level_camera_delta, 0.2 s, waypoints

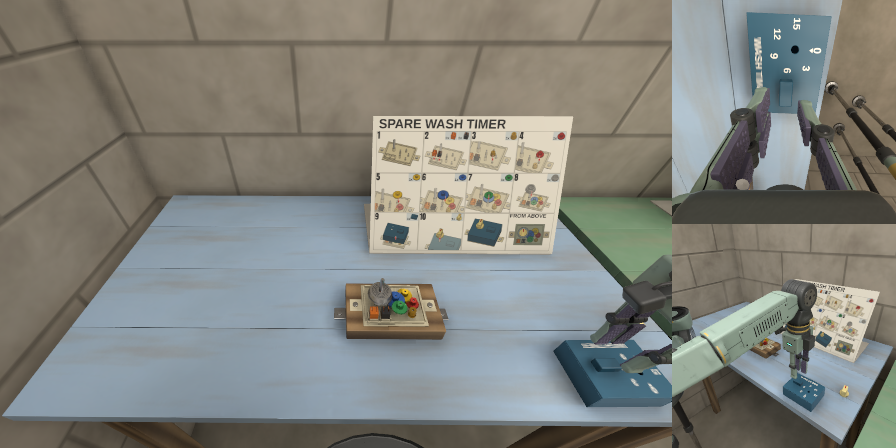R 400 382 181, -1 100 0, 4 1 -100, 28. Base. Camera 478, 0 65 76, 100 0 0

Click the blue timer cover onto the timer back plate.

R502508500500504499500 B500500500
